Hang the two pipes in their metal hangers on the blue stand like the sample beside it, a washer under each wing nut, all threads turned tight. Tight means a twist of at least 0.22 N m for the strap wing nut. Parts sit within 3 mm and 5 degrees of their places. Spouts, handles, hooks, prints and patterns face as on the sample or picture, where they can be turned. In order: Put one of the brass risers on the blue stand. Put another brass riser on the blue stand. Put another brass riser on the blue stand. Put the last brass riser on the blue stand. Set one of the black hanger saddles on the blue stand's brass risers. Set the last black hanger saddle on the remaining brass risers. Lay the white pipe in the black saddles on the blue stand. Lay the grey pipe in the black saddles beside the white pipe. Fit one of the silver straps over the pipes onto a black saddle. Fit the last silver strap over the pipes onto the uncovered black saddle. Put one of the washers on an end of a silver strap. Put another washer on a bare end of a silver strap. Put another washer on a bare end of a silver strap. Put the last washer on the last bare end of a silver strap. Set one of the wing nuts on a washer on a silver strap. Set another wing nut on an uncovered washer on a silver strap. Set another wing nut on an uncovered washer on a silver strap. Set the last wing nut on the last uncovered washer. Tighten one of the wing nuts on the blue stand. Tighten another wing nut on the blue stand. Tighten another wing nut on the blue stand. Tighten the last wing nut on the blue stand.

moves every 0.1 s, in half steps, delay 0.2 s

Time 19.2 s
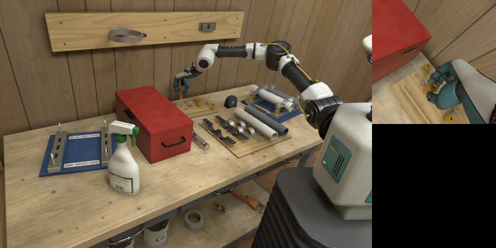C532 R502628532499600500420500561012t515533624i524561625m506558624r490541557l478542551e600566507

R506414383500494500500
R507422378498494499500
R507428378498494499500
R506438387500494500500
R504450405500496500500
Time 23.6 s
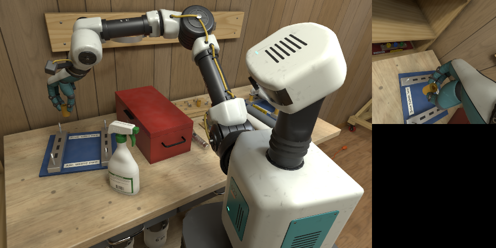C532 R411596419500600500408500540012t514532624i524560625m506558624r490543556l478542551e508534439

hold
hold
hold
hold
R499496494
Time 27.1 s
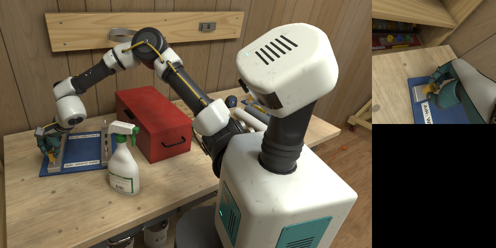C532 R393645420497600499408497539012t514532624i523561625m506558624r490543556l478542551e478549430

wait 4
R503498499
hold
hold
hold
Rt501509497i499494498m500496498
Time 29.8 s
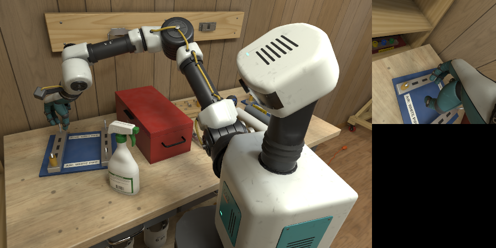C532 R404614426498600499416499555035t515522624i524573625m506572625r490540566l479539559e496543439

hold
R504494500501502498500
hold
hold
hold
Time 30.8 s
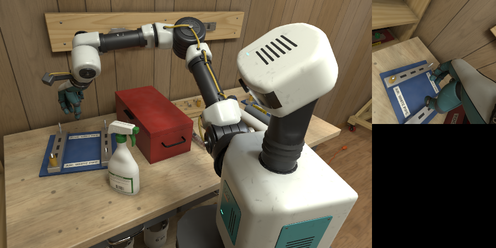C532 R413608434501600500423501564035t515522624i524573625m506572625r490540566l478539560e506543445

B458484446
B455483441
B453483438
B450482435
B451483436
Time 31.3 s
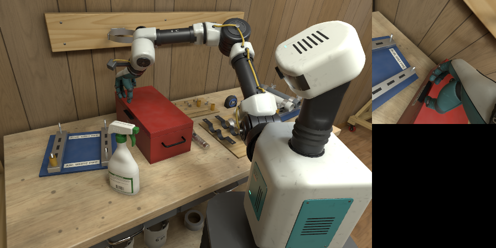C532 R453608471500600499436500577035t515522624i524573625m506572625r490540566l478539560e542543462

B453483439
B457484444
B462485450
B468488457
B475491466
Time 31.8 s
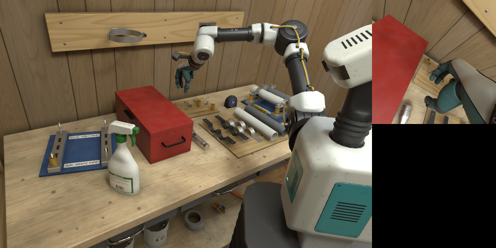C532 R508608502500600499455500589035t515522624i524573625m506572625r490540566l478539560e593543474

B483494477
B492497490
hold
hold
hold
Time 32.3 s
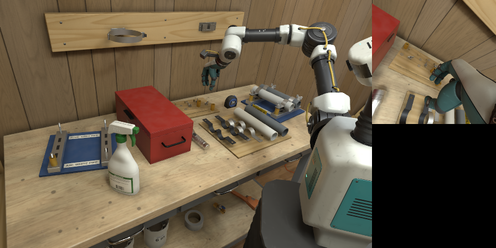C532 R532608511499600500463500593035t515522624i524573625m506572625r490540566l478539560e617542476

hold
hold
hold
hold
hold
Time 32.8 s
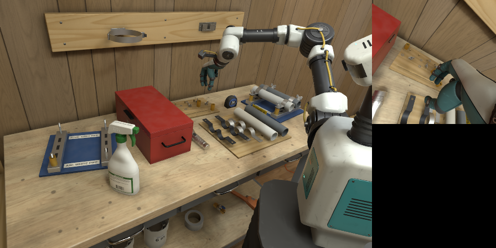C532 R530608511500600499463500593035t515522624i524573625m506572625r490540566l478539560e617543476

R504498512500508500500
R512502529500516500500
R520514553500528500500
R526528574500538500500
R531544592501548498500
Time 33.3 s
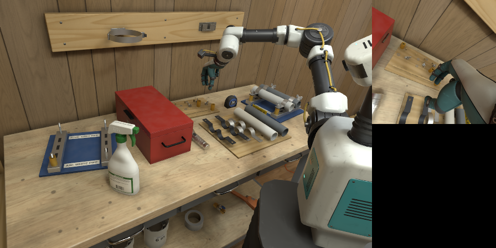C532 R532608515500600499469501595035t515522624i524573625m506572625r490540566l478539560e617544476

R535554601501552498500
R535564601503552499500
R536572599503552499500
R532580590503548499500
R529584581503542499500
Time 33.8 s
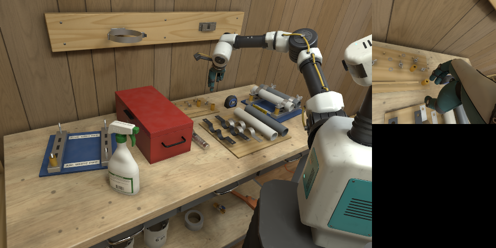C532 R539622538500600499509501600035t515522624i524573625m506572625r490540566l478539560e609549480

R523588565502534501500
R518586545502524501500
R511568524502514501500
R506548509
R503520499
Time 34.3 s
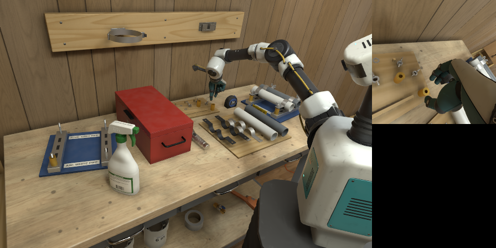C532 R545643555500600500538500593035t515522624i524573625m506572625r490540566l478539560e593561483

R504506498500500500500
hold
R502496497
hold
hold
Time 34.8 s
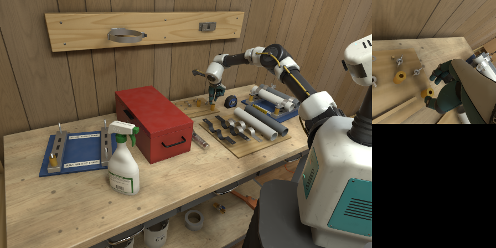C532 R545648556500600500539500592035t515522624i524573625m506572625r490540566l478539560e590565483

hold
R502494494
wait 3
R510508495
R517522492
R517532492
R508528495
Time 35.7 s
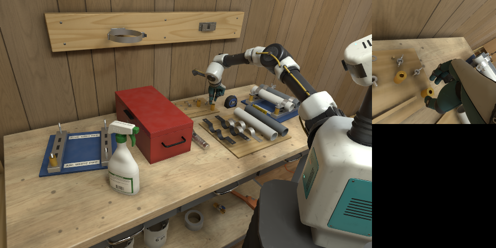C532 R546648555500600500539500592035t515522624i524573625m506572625r490540566l478539560e590565483

R504518498500502500500
hold
hold
Rt500503500i500496500m500495500
hold
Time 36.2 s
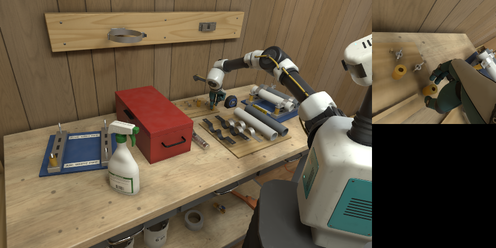C532 R547655555500600500540500592035t515522624i524573625m506572625r490540566l478539560e590567484

Rt500503501i500496500m500495500
Rt500503501i500496500m500495500
Rt500503500i500496500m500495500
Rt500505500i500496500m500495500
Rt500505500i500496500m500495500
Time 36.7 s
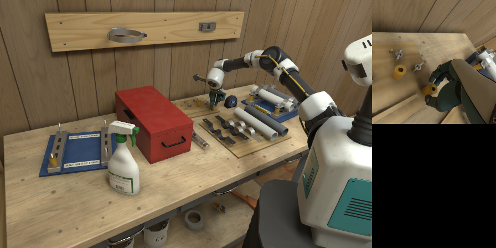C532 R547655555500600500540500592026t515525625i524568625m506566625r490540566l478539560e590567484

Rt500505500i500496500m500495500
Rt499500500i500496500m500497500
Ri500496500m500500499
Rt500500499i500496500
Rt500503499i500501500m500498499
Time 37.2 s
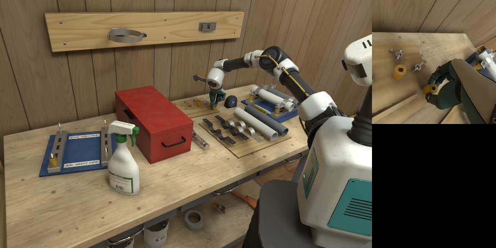C532 R547655555500600500540500592017t515529625i524561625m506560626r490540566l478539560e590567484

Rt501511498i499498499m500495499r500500499l501500499
Rt501515496i499496498m500493498r500500497l501500497
Rt501516496i499493498m500492497
Rr500500497l501500497
Rt501515495i499493497m499491496r500500497l501500497
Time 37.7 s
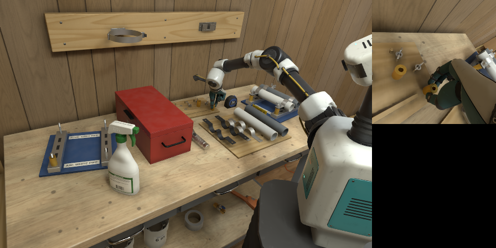C532 R547655555500600500540500592014t515531624i523560625m506560626r490540565l479539558e590567484

Rt501516495i499492497r500500497
Rr500500497l500500498
Rr500500497l500500498
R502484494t502516495i498492497
R502466494502500501500m500492496r500501498l500501498
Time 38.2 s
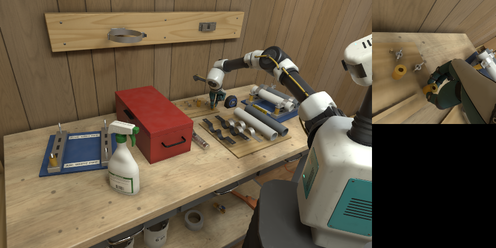C532 R547655555500600500540500592012t515532624i525560625m506558625r490540560l479539554e590567484

R502436489503500502500t502517494i497491497
R500406481505502503500
R499386464508502505500t502520494i498490497m500491496r499501499l500501499
R497378446515504510500t502520493i498489496m500490495
R495380426520506513500r499501499
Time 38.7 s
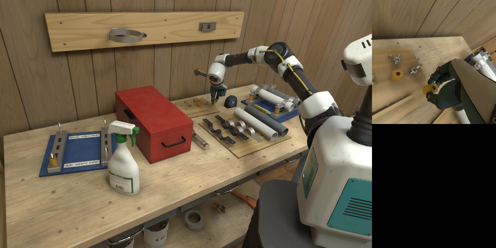C532 R547645554499600501540499592012t515532624i524560625m506558625r491541557l479540552e595562484

R493386412525508513500t502519493r500502499l500501500
R491400406528508516500
R491412404527508517500
R492432416522508517500
R495452435516506513500
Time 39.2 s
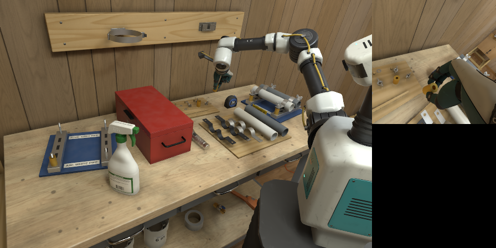C532 R545618538489598519545488588012t515532624i524560625m506558625r490543556l478542551e610548479

R495472459512504508500
R499488480
hold
hold
hold
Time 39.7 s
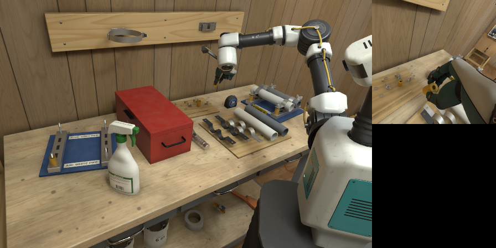C532 R543607525481593533550480584012t515532624i524560625m506558625r490543556l478542551e613541475

hold
hold
R499496497
hold
R499496497
hold
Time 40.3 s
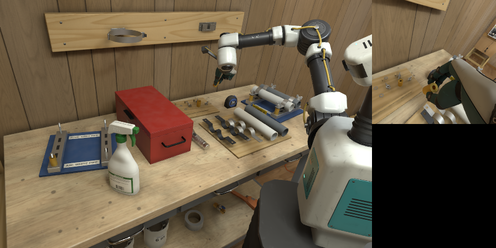C532 R543608525481593532550481584012t515532624i524560625m506558625r490543556l478542551e613541475

hold
B502501502
B508504507
B516508515
B524512523
B531516530
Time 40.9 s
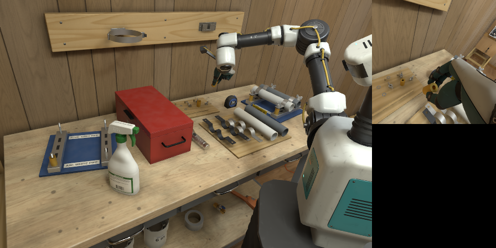C532 R540607524480593532549481585012t515532624i524560625m506558625r490543556l478542551e610541474

B538520535
B543523540
B546524543
B548525546
Rt501519494i498489496 B547525546
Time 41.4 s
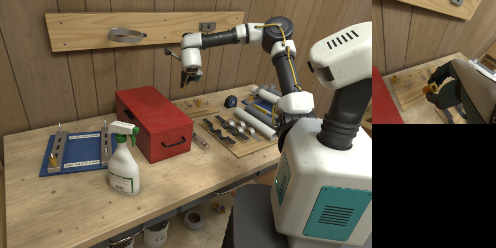C532 R499608509477593530538481590012t515532624i524560625m506558625r490543556l478542551e579540469

B546525544
B544523541
B539520537
B532517532
B526514525
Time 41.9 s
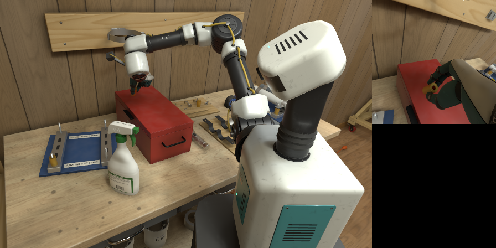C532 R449608483473593526523480595012t515532624i524560625m506558625r490543556l478542551e535541457

B518509517
B510505509
hold
hold
hold
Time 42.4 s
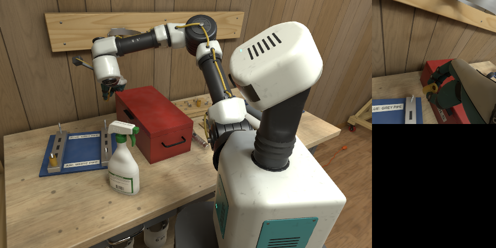C532 R430608470471593524517480597012t514532624i524560625m506558625r490543556l478542551e515541449

hold
hold
hold
hold
hold
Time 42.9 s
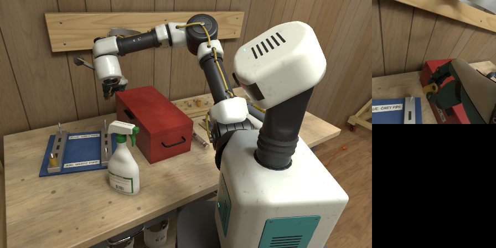C532 R431608470471593524517481597012t514532624i524560625m506558625r490543556l478542551e514541448

hold
R492506509493500493500
R480520520488500482500
R465546537478500472500
R455568545472500465500
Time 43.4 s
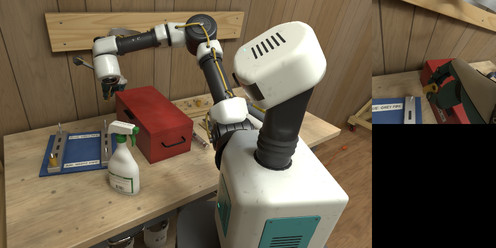C532 R430609471474594521516483597012t514532624i524559625m506558625r490543556l478542551e513541448

R456586546471500467500t503519494i497489496m500489495
R466590535479500474500
R483574520488500485500
R496550507494500494500
R503522499498500499500
